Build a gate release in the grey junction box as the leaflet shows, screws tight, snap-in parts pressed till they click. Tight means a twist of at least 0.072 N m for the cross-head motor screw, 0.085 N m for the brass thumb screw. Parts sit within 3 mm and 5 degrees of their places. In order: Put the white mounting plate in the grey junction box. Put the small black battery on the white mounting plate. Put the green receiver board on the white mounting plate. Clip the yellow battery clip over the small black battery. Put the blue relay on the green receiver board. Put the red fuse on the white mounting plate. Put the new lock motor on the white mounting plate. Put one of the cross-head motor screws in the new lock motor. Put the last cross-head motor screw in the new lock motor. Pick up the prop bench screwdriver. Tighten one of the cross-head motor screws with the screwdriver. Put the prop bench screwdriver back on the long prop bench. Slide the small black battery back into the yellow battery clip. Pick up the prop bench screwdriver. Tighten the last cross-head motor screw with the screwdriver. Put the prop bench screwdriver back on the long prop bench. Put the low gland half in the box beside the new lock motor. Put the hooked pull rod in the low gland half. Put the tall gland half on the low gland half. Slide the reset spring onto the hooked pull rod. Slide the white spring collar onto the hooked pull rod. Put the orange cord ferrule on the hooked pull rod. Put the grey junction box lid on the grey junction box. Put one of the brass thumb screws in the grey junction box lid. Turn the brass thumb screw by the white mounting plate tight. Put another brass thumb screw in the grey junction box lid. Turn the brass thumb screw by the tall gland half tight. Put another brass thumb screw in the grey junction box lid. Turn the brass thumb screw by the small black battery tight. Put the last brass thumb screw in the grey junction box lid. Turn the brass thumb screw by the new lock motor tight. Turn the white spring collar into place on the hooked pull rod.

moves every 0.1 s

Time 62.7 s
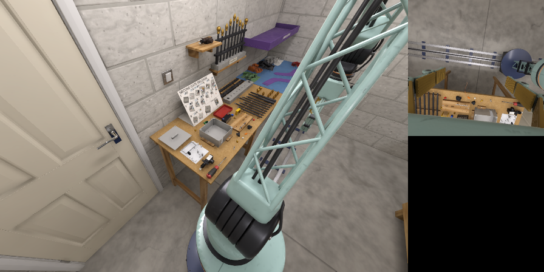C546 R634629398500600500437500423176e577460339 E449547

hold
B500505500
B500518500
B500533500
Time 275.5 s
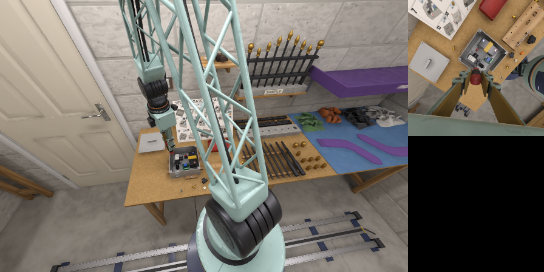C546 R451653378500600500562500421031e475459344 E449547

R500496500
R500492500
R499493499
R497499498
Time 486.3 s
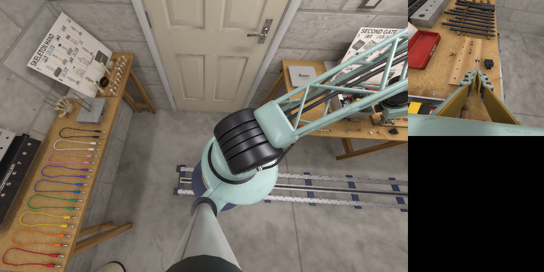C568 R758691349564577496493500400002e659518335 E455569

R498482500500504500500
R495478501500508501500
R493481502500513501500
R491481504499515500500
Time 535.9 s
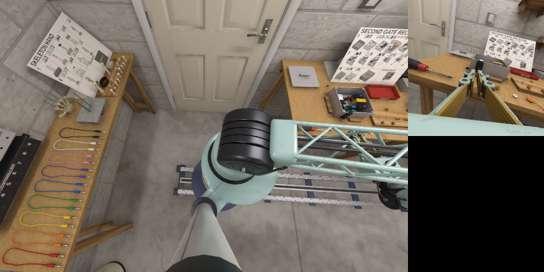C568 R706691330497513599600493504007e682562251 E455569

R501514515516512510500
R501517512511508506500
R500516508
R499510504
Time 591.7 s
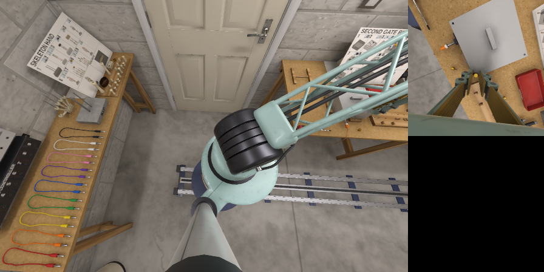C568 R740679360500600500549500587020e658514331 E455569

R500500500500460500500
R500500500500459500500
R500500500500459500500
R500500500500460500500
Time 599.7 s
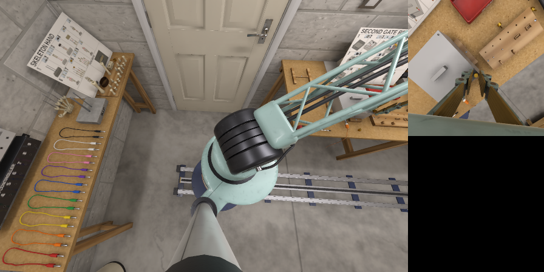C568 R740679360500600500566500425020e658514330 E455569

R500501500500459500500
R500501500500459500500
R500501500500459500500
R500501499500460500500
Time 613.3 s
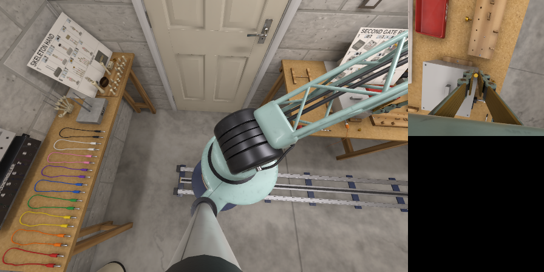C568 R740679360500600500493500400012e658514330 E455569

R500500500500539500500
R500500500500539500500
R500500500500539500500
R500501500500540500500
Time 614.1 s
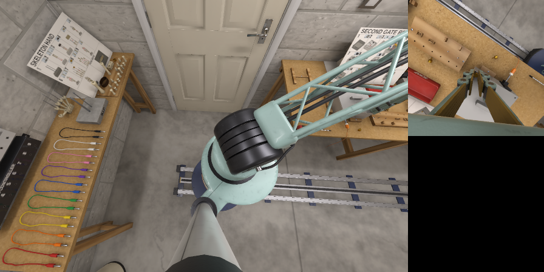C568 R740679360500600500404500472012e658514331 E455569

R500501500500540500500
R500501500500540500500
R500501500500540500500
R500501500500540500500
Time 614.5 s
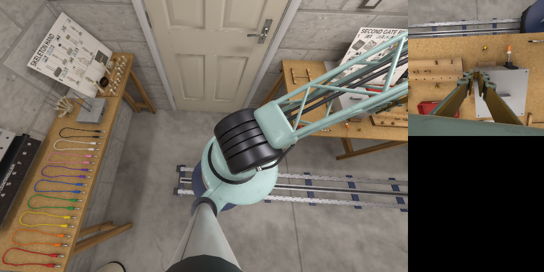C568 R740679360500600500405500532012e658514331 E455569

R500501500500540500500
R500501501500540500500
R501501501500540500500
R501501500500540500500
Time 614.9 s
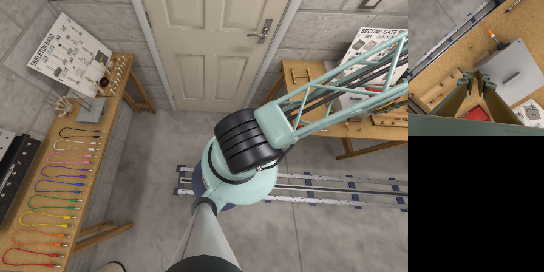C568 R740679360500600500435500576012e658514331 E455569

R500501500500540500500
R500501500500540500500
R500501500500540500500
R500501500500540500500
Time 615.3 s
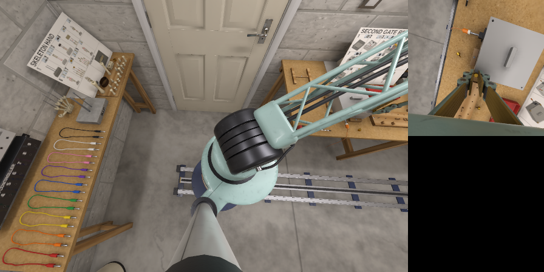C568 R740679360500600500490500599012e658514331 E455569

R500501500500540500500
R500501500500540500500
R500501500500540500500
R500501500500540500500
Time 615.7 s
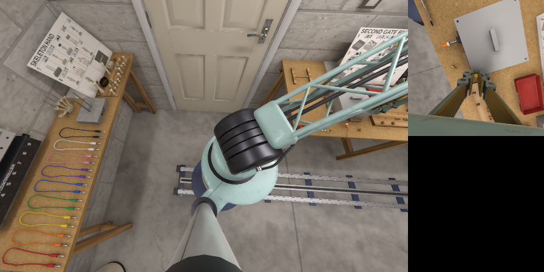C568 R740679360500600500555500583012e658514331 E455569

R500501500500540500500
R500501500500540500500
R500501500500539500500
R500501500500527500500
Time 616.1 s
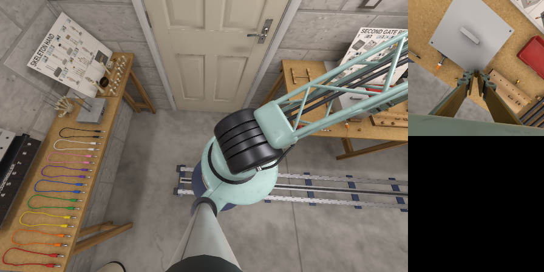C568 R740679360500600500590500544012e658514331 E455569

hold
hold
R500501500500500500500
R500501500500501500500
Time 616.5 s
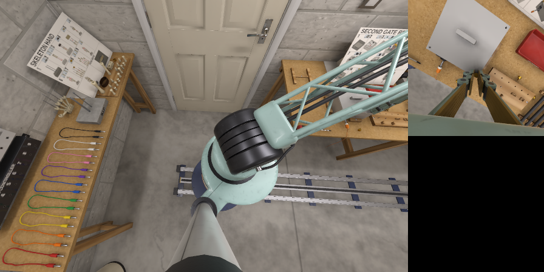C568 R740679360500600500594500535012e658514331 E455569

R500501500500511500500
R500501500500524500500
R500501500500521500500
hold
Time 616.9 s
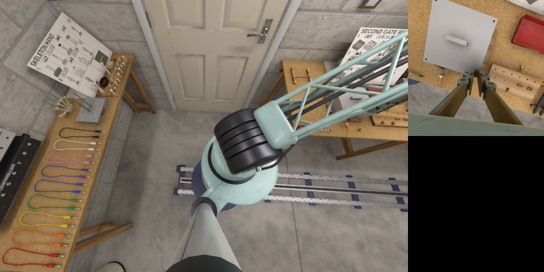C568 R740679360500600500599500511012e658514331 E455569

hold
R500501500500501500512
hold
hold
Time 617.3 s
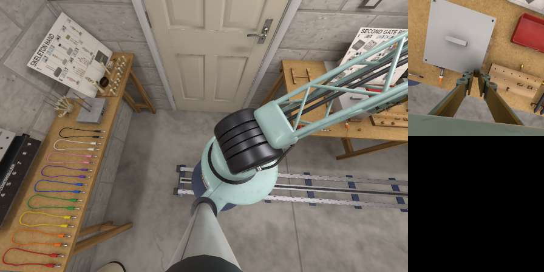C568 R740679360500600500600500510021e658514331 E455569

R500501500
hold
R500495500
R500487501500499500514
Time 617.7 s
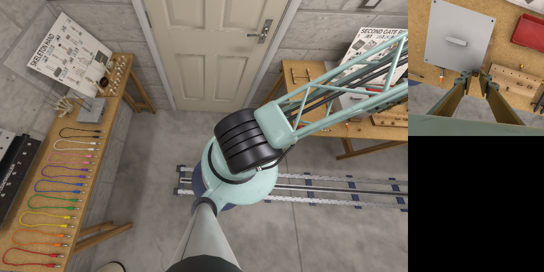C568 R740678360500600500600500510027e658514330 E455569

R505479502500500500500
R513477505500502500500
R526483510500503500500
R538490515500504500500
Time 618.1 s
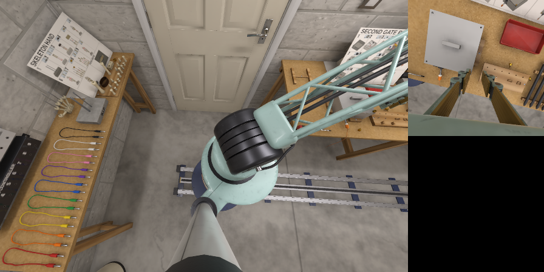C568 R748669363500600500600500507038e658513330 E455569

R545499518500504500500
R547505518500504500500
R546511518500503499500
R545517518500503498500
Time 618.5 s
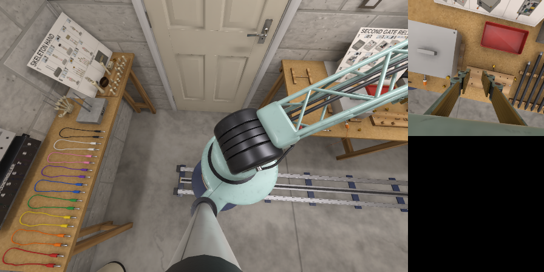C568 R768671371498600499600502501038e667533334 E455569

R540523516501503498500
R535528514501503498500
R530532511501503497500
R524536509501502497500
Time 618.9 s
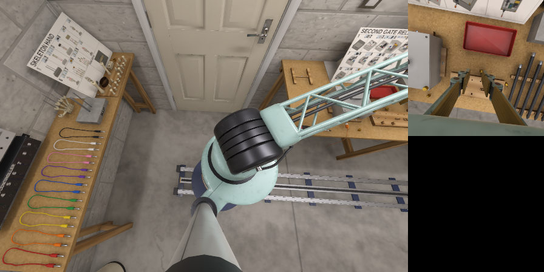C568 R781682376498600499600502496038e675563338 E455569

R518535507501502497500
R512529505
R507517503501501498500
hold
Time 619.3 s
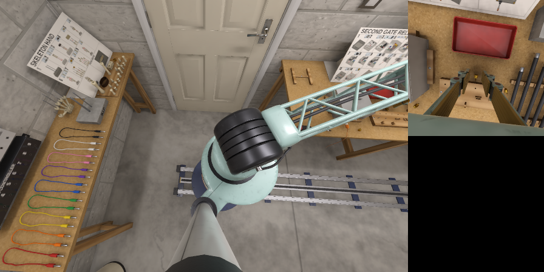C568 R785692378499600499600501494038e678582339 E455569

R502502500
hold
hold
hold
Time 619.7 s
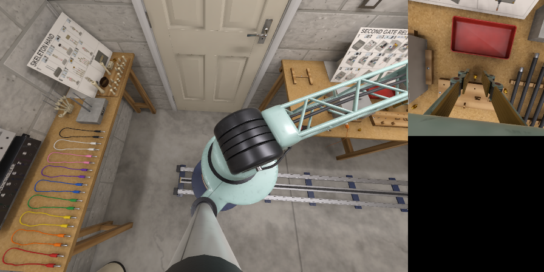C568 R786692378500600500600500494038e678581338 E455569

R500505500500500500491
R500511500
R500514500
R500512500
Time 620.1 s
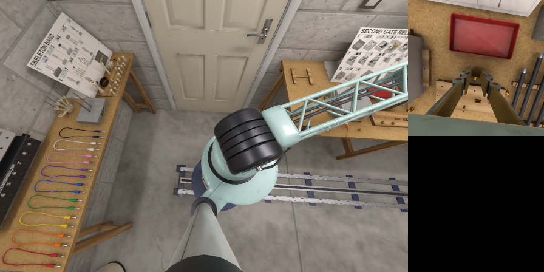C568 R786696378499600500600501494029e678584339 E455569

R500507500500501499500
R500503500
R500500500500500500500
hold
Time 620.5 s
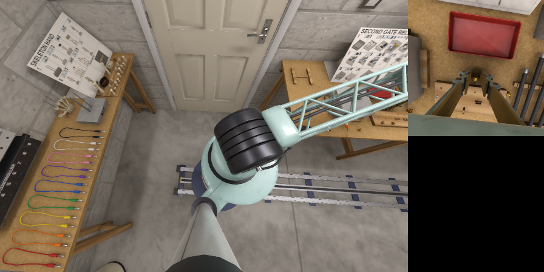C568 R786698378500600500600500493029e678585339 E455569

hold
R500500500500500500471
hold
hold
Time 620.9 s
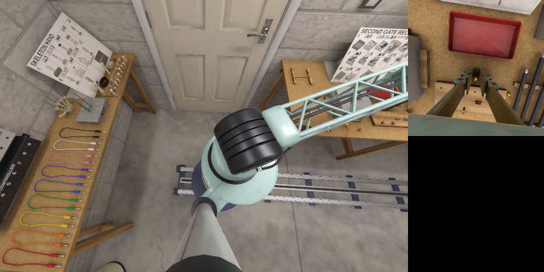C568 R786698378500600500600500493016e678585339 E455569

hold
hold
hold
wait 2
R500491500
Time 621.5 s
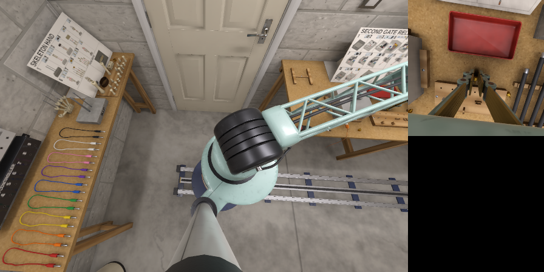C568 R786698378500600500600500493012e678585339 E455569

R500482500501500500500
R497476500506500499500
R495478499511500500500
R492477498515500500500
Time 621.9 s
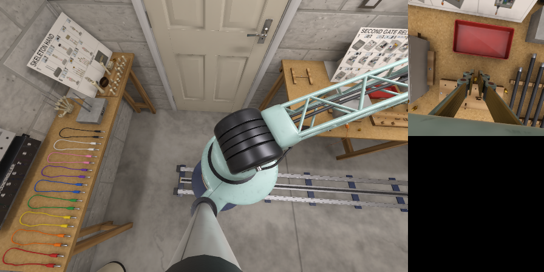C568 R785689378501600507600500493012e678569335 E455569

R488480497519500500500
R483481496522500500500
R479481494524500500500
R476483494525499500500
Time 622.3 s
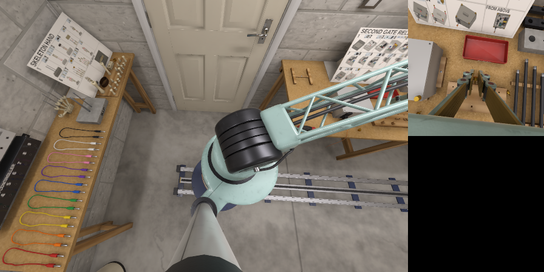C568 R778681377503594535600499493012e675544322 E455569

R473484492525499500500
R471486492524499501500
R468488492525498501500
R465489492526498501500
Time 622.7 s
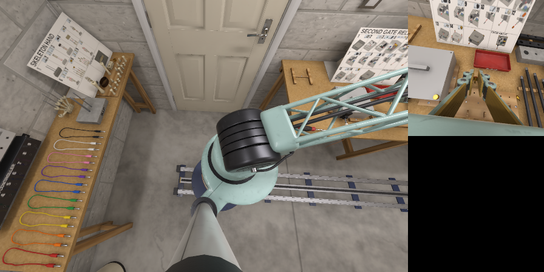C568 R767676374506579561600498493012e673532306 E455569

R463489491527498501500
R461490490527498501500
R460493490527498500500
R459494490528497500500
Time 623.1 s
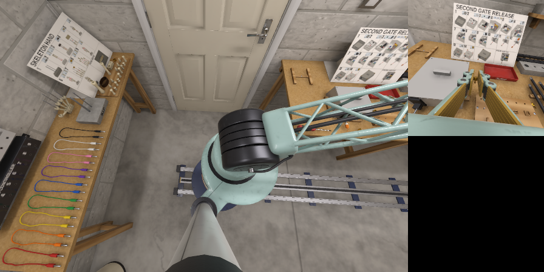C568 R748671370507549587600499492012e675532292 E455569

R459495490528497500500
R459497490528497500500
R457497490526497499500
R456499488523497499500
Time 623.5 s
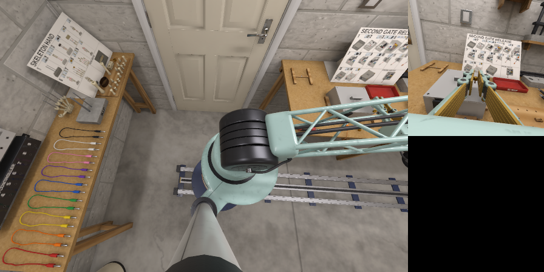C568 R730669365508515599600499492012e680546282 E455569

R452501488517497500500
R449504487
R449507487
R453511488
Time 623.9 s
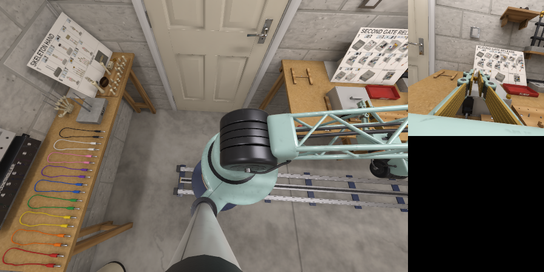C568 R709670360509501600600500491012e683553276 E455569

R467515493
R484517497
R495513499
hold
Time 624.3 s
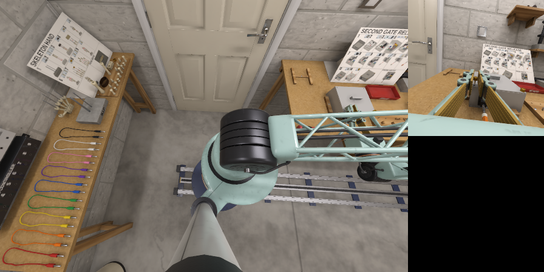C568 R699676358505500600600500495012e684558274 E455569

R499501500
hold
hold
hold
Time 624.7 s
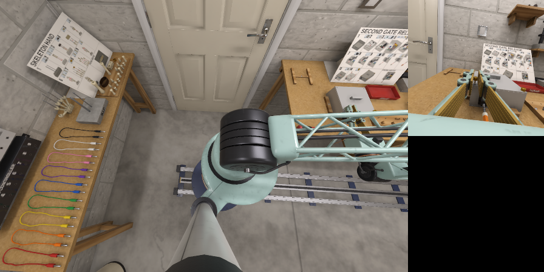C568 R699677358505501600600500495012e684558274 E455569

R500502500
R500504500501500501500
R500505500
R500504500
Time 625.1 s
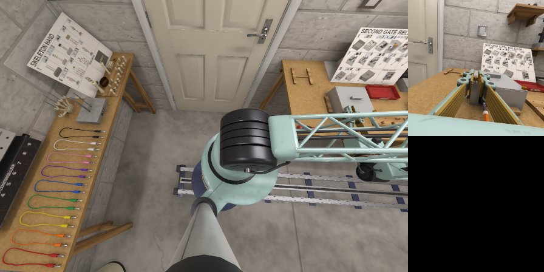C568 R699678358505500600600501495012e684560274 E455569

hold
hold
hold
R500503500
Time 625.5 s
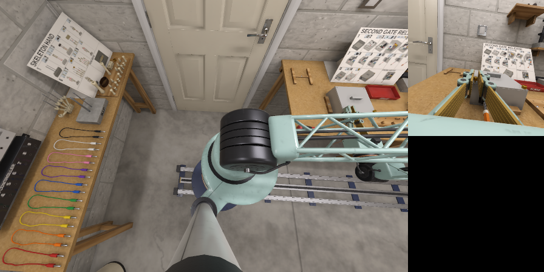C568 R699678358505500600600501495012e684561274 E455569

R500505500
R500504500
hold
hold
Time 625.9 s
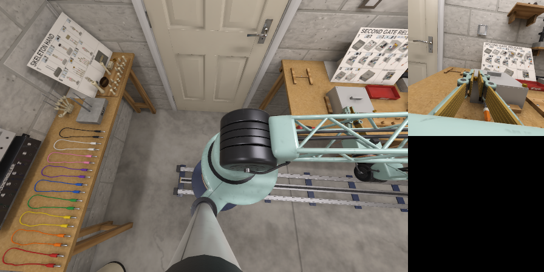C568 R699680358505500600600501495012e685562274 E455569

hold
hold
R501500500500500500514
hold
hold
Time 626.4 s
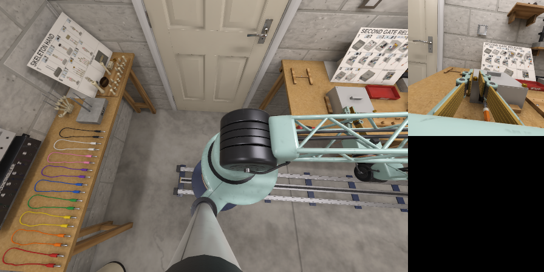C568 R699680358505500600600501495024e685562274 E455569

R500500501
R500499501
R500491500
R500484499499499499500
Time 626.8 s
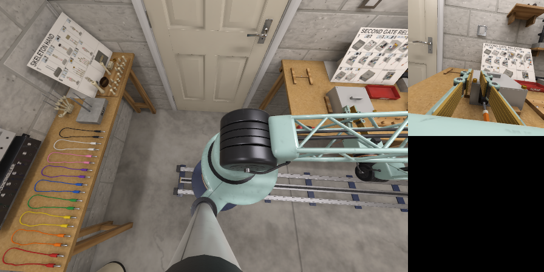C568 R699677358505500600600501495026e684561274 E455569

R499482500497495492500
R499486501495490484500
R500490501494486479500
R500492500494484476500
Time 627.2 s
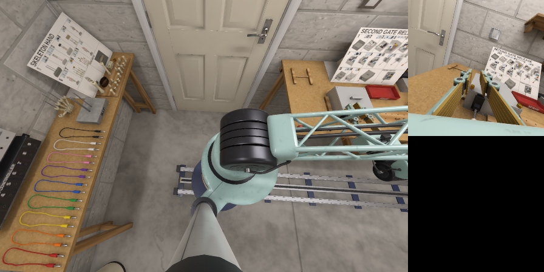C568 R699672358490508599596476511026e682551275 E455569

R500494500494483475500
R499494501495483474500
R500495502496482474500
R500495502497482475500
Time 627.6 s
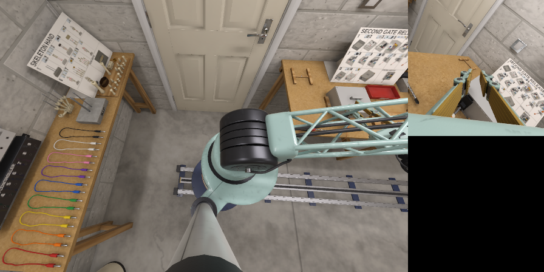C568 R699669358471521593573443536026e679543279 E455569

R500496501498482476500
R499496501499482476500
R499497502500481476500
R499497502500480477500
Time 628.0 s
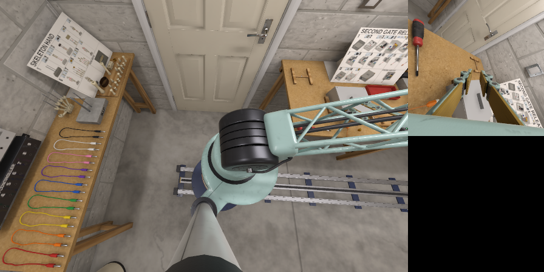C568 R699668359456535583535422552026e677536286 E455569

R500497502501480477500
R500498502501479477500
R500499502502479478500
R500498502503478478500
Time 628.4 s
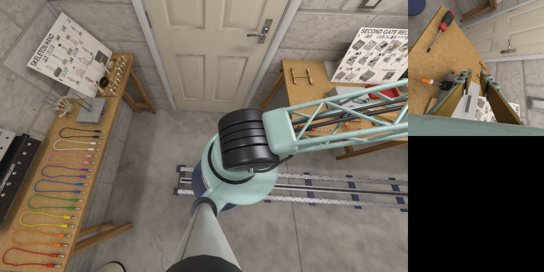C568 R699667359447549569490416553026e674531294 E455569

R500498502503478479500
R499499502503478480500
R499500502504477480500
R500500501504476480500
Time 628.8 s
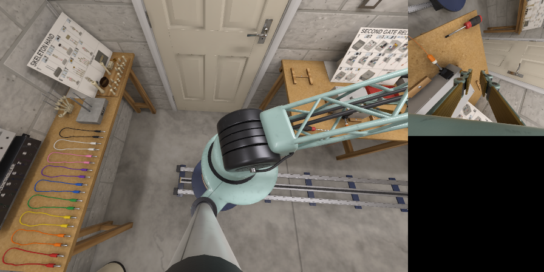C568 R699667360443563553448422536026e671525303 E455569

R500500502504476481500
R500500502504476482500
R500500502504475482500
R500500502504475482500
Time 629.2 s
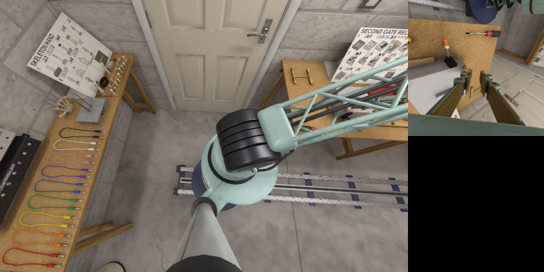C568 R699667360445575538421439505026e666519311 E455569

R499501502504475483500
R500501501504476485500
R500501500502485491500
hold
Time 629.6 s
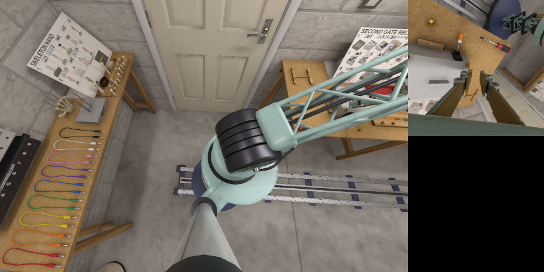C568 R699667361450582528414454479026e662513317 E455569

R500499500499500499500
hold
hold
R500502500502489494500
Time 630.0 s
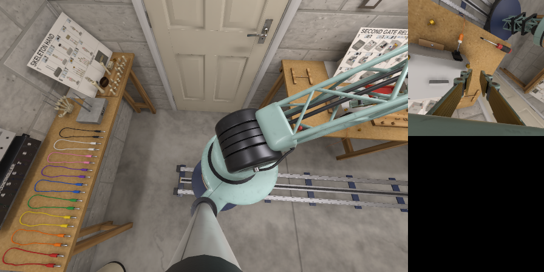C568 R699667361451583527413456477026e661512318 E455569

R500502501504477488500
R499501502504473485500
R501502501504473485500
R501502501504472486500
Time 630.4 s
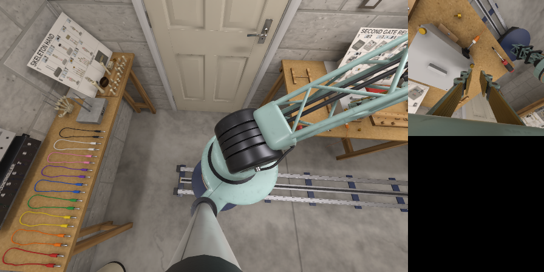C568 R699668361460591516423477441026e656506323 E455569

R500503501503472486500
R500502501503472486500
R500502501502472487500
R501503501502472488500
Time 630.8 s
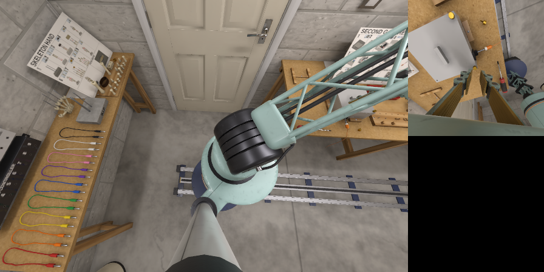C568 R699670362474596507452493412026e649500328 E455569

R501503502502472488500
R500503500501472487500
R500504501500472487500
R500503501500472488500
